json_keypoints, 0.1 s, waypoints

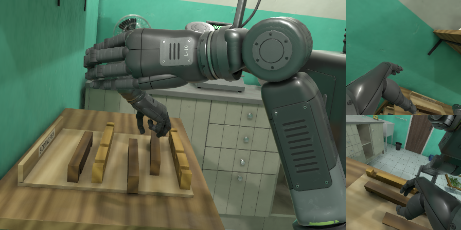R 431 -286 92, 2 -39 -92, -100 1 -2, 34, tips 15 22 124, 24 72 125, 6 71 125, -10 40 66, -21 39 59. L 498 262 350, 34 -88 -33, -94 -34 -5, 96, tips 15 12 123, 21 -106 124, 4 -106 125, -13 -107 122, -28 -104 102. Base. Camera 489 832 406, -10 -97 -22, -99 8 11
{"right": {"points": [429.3, -239.7, 202.9, 458.3, -286.3, 92.9, 404.4, -285.7, 91.6], "thumb": [14.8, 22.4, 124.0], "index": [23.9, 71.6, 125.2], "middle": [6.4, 71.2, 125.0], "ring": [-9.6, 40.1, 65.9], "little": [-21.2, 38.9, 59.3]}, "left": {"points": [457.6, 367.4, 389.5, 443.5, 242.0, 346.6, 552.5, 281.5, 352.4], "thumb": [15.0, 12.0, 123.1], "index": [21.1, -105.6, 124.2], "middle": [3.9, -106.2, 125.3], "ring": [-12.6, -106.9, 121.5], "little": [-28.2, -104.4, 102.2]}, "base": [0.0, 0.0, 0.000]}

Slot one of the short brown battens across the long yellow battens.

{"right": {"points": [414.4, -241.4, 192.7, 441.2, -288.5, 82.4, 388.0, -287.4, 81.8], "thumb": [14.9, 22.9, 124.0], "index": [23.9, 70.7, 125.1], "middle": [6.3, 70.6, 125.0], "ring": [-9.7, 40.4, 65.1], "little": [-21.0, 38.9, 59.3]}, "left": {"points": [457.7, 367.4, 389.7, 443.8, 242.0, 346.7, 552.7, 281.5, 352.7]}, "base": [0.7, 0.8, 0.000]}
